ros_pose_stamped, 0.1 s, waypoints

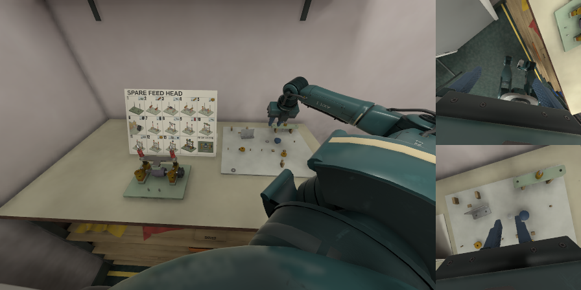R 351 -649 972, 30 -29 -91, -71 -70 -1, 29. L 305 177 1164, 0 0 -100, 0 -100 0, 110. Base. Head -42 40. Camera 92 -57 1331, 57 -51 -64, -67 -74 0
right_pose: {position: {x: 0.3506, y: -0.6488, z: 0.9717}, orientation: {x: 0.901, y: -0.379, z: 0.198, w: 0.077}}
right_gripper: {position: 0.0288}
left_pose: {position: {x: 0.3050, y: 0.1774, z: 1.1643}, orientation: {x: 1.000, y: 0.001, z: 0.000, w: 0.001}}
left_gripper: {position: 0.1100}
base: {forward: 0.0000, left: 0.0000, turn_left: 0.000}
head: {pan: -0.735, tilt: 0.697}

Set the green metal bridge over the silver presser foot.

right_pose: {position: {x: 0.3505, y: -0.7054, z: 0.9587}, orientation: {x: 0.903, y: -0.374, z: 0.197, w: 0.077}}
left_pose: {position: {x: 0.3050, y: 0.1773, z: 1.1645}, orientation: {x: 1.000, y: 0.001, z: 0.000, w: 0.001}}
base: {forward: 0.0001, left: 0.0001, turn_left: 0.001}
head: {pan: -0.732, tilt: 0.698}
